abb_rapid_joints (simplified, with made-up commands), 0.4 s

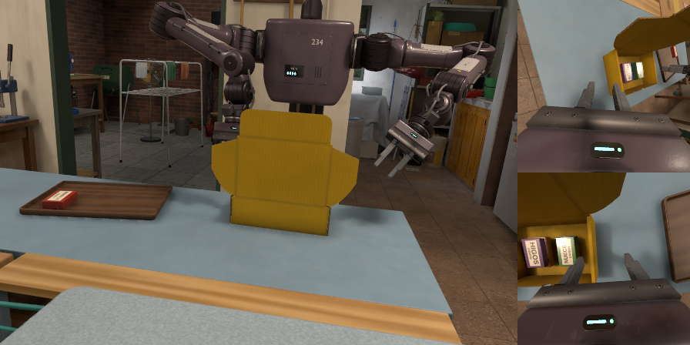R joints 104 39 -119 115 -62 -14 -19, 475 -145 921, 29 1 -96, 3 -100 0, 75. L joints 74 89 -92 118 -36 12 -70, 461 253 959, 39 -57 -72, -27 -82 51, 33. Torso joints 756. Base. Camera 1494 118 1200, -95 -18 -26, -20 98 6
T_ROB_R: MoveAbsJ [104.1,39.0,-119.0,114.7,-61.6,-14.0,-19.3], v10, fine, tool0;
T_ROB_R: g_MoveTo 75.1;
T_ROB_L: MoveAbsJ [74.2,88.9,-92.0,118.4,-35.6,11.9,-69.5], v10, fine, tool0;
T_ROB_L: g_MoveTo 33.5;
Set_torso [755.7];
Set_base [0.0,0.0,0.0];

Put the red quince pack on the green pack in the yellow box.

T_ROB_R: MoveAbsJ [106.9,60.3,-123.6,118.1,-57.3,-15.3,-40.6], v300, fine, tool0;
T_ROB_L: MoveAbsJ [74.0,88.7,-92.2,118.1,-35.3,11.9,-69.7], v10, fine, tool0;
Set_torso [757.4];
Set_base [-0.1,0.0,0.0];
